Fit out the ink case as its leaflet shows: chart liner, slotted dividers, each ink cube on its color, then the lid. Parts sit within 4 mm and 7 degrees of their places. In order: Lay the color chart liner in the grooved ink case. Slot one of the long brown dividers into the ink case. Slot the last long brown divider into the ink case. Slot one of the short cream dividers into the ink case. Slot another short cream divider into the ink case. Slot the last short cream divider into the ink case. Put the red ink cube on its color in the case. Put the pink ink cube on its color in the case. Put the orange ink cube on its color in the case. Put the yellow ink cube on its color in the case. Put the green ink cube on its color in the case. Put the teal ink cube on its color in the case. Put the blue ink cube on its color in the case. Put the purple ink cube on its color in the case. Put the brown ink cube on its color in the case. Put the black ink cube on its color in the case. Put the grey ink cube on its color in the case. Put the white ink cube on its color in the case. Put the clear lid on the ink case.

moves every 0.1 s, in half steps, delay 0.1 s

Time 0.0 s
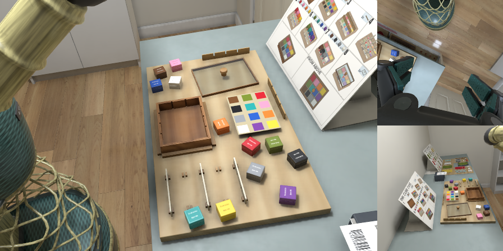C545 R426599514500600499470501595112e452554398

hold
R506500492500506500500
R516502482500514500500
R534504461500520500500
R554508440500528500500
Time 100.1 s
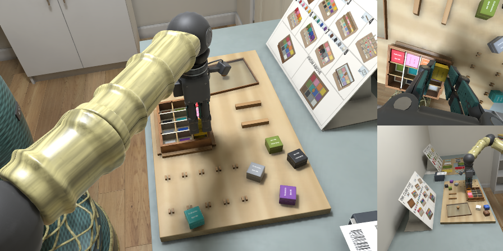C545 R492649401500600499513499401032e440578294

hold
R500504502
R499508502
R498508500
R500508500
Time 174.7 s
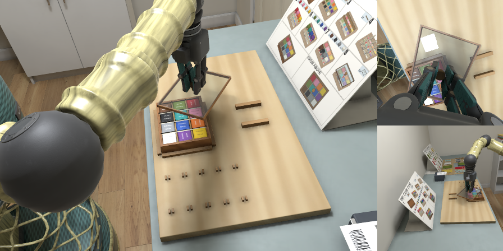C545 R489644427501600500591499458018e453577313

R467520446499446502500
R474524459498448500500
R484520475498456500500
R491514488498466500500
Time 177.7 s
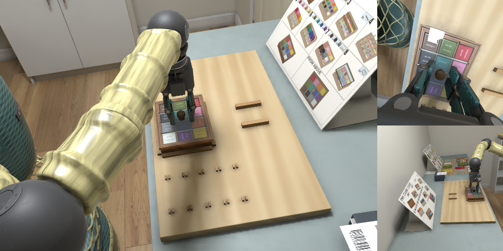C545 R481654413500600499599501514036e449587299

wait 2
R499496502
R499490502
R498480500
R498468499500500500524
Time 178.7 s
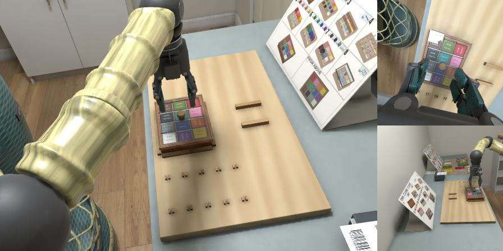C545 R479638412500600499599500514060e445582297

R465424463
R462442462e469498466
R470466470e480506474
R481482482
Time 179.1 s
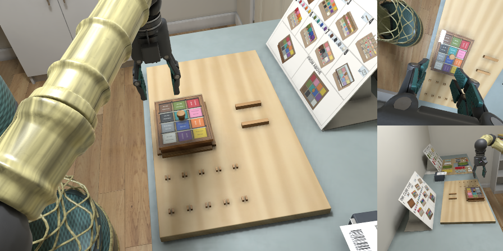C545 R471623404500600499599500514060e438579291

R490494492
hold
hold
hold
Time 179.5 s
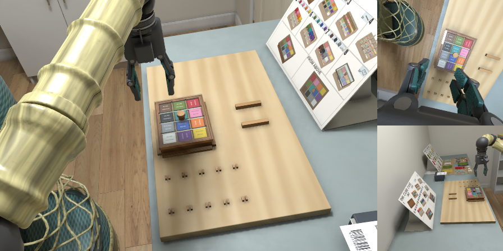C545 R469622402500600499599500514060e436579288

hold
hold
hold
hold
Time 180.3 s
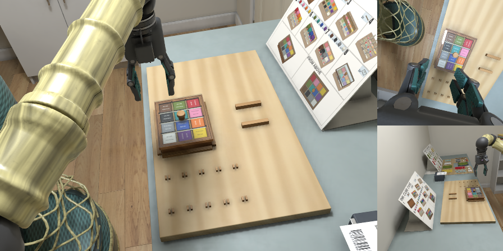C545 R470622402500600499599500514060e436579288

done
